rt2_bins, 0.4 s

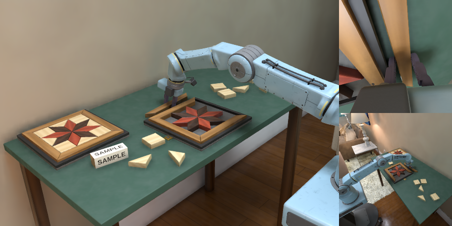R 816 -13 17, 21 2 -98, 97 7 21, 30. Base. Camera -182 957 659, 65 -62 -44, -70 -71 -4

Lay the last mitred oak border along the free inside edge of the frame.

0 127 127 136 128 128 126 182 128 128 128
